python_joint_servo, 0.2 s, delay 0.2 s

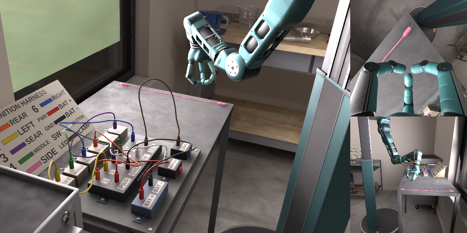R joints 59 23 92 -26 -102 -151, 240 -357 887, -17 30 -94, 22 94 26, 13, tips 0 -15 137, 13 7 136, -13 7 136. Torso joints 710. Base. Camera 494 888 1397, -11 -88 -46, -99 9 6
arm.servo_j([1.033, 0.402, 1.605, -0.446, -1.778, -2.630])
arm.gripper.move(0.013)
arm.move_thumb(0.000, -0.015, 0.137)
arm.move_index(0.013, 0.007, 0.136)
arm.move_middle(-0.013, 0.007, 0.136)
torso.move(0.710)
base.move(0.000, 0.000, 0.000)

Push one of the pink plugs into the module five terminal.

arm.servo_j([1.030, 0.396, 1.458, -0.567, -1.634, -2.892])
arm.gripper.move(0.014)
